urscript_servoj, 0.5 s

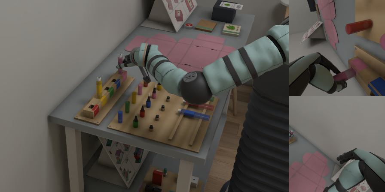R joints 116 76 -70 123 -123 106 -139, 419 -157 423, 0 0 -100, 100 0 0, 81, tips 13 -10 103, 18 89 104, 3 90 105. L joints 47 42 -49 81 52 -27 -46, 646 162 69, 80 14 -58, -16 99 1, 8, tips 12 -24 105, 13 -53 106, 6 -37 58. Torso joints 273. Base. Camera -19 1213 765, 39 -73 -56, -87 -50 5
servoj([2.0218, 1.3235, -1.2231, 2.1543, -2.1484, 1.8494, -2.4210]) # right
rq_move(0) # right
set_thumb([0.013, -0.010, 0.103]) # right
set_index([0.018, 0.089, 0.104]) # right
set_middle([0.003, 0.090, 0.105]) # right
servoj([0.8177, 0.7298, -0.8497, 1.4053, 0.9081, -0.4688, -0.7964]) # left
rq_move(229) # left
set_thumb([0.012, -0.024, 0.105]) # left
set_index([0.013, -0.053, 0.106]) # left
set_middle([0.006, -0.037, 0.058]) # left
set_torso([0.273])
set_base([0.000, 0.000, 0.0000])

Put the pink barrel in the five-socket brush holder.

servoj([2.0237, 1.3247, -1.2220, 2.1570, -2.1478, 1.8512, -2.4199]) # right
servoj([0.7648, 0.7791, -0.7983, 1.5655, 0.8932, -0.5911, -0.6808]) # left
rq_move(204) # left
set_thumb([0.013, -0.019, 0.105]) # left
set_index([0.013, -0.060, 0.106]) # left
set_middle([0.006, -0.037, 0.060]) # left
set_base([0.000, 0.000, -0.0002])
